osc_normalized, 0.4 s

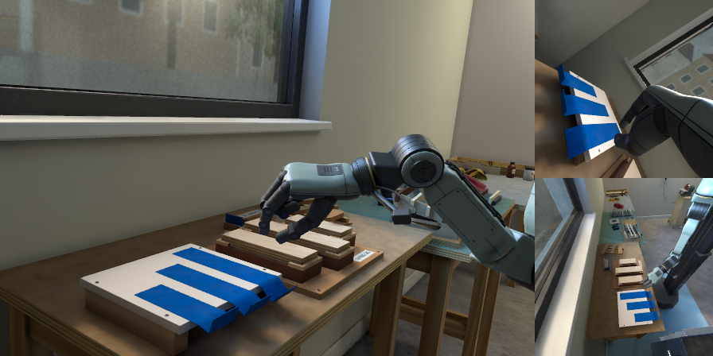R 517 331 81, 56 -2 -83, 67 60 44, 4, tips 20 40 148, 21 72 150, 8 53 88, -13 49 79. Base. Camera 162 986 304, 49 -85 -18, -86 -51 8

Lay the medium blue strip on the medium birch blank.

[-0.146, 0.243, -0.013, 0.242, -0.024, -0.368, 0.90, 0.000, -0.011, 0.005, -0.002, 0.012, -0.001, -0.003, 0.000, 0.008, 0.000, 0.000, 0.011, 0.000, 0.000, 0.000]
